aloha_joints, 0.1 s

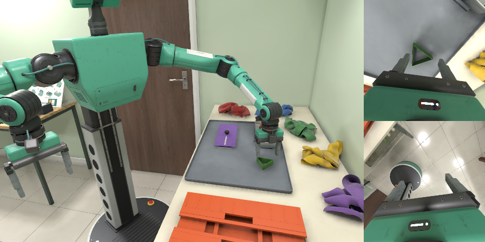R joints 14 86 -18 132 -95 90 -137, 382 -410 280, 0 0 -100, 0 -100 0, 110. L joints 68 49 -93 74 81 -67 -17, 646 399 62, 0 0 -100, 69 72 0, 78. Torso joints 760. Base. Camera 1008 -503 640, -65 65 -39, 73 68 -7
[1.194, 0.849, -1.626, 1.284, 1.417, -1.172, -0.295, 0.71, 0.244, 1.508, -0.309, 2.311, -1.659, 1.564, -2.385, 1.00, 0.760, 0.000, 0.000, 0.000]

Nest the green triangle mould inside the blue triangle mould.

[1.186, 0.831, -1.623, 1.277, 1.407, -1.162, -0.249, 0.71, 0.243, 1.509, -0.309, 2.311, -1.659, 1.562, -2.385, 1.00, 0.760, 0.000, 0.000, 0.000]
